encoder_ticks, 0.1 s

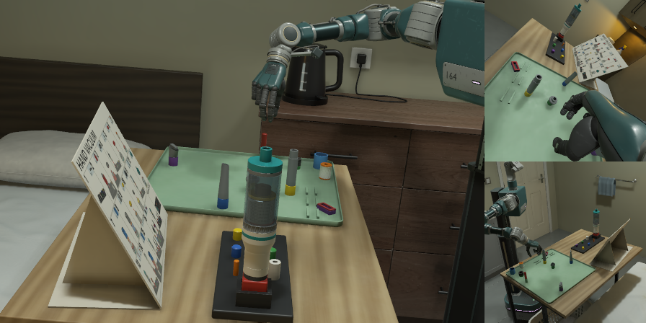R joints 104 114 -113 112 109 -56 -52, 331 -430 178, 1 0 -100, 76 65 0, 42, tips 15 19 124, 24 75 125, 6 76 125, -10 40 66, -22 38 60. Torso joints 757. Base. Camera 1276 1102 615, -47 -83 -31, -88 47 7
3228,3346,761,3322,3288,1412,1458,42,15,19,124,24,75,125,6,76,125,-10,40,66,-22,38,60,757,0,0,2048

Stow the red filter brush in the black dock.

3253,3352,723,3203,3356,1350,1281,42,15,19,124,24,75,125,6,75,125,-10,41,66,-21,38,60,757,0,0,2048
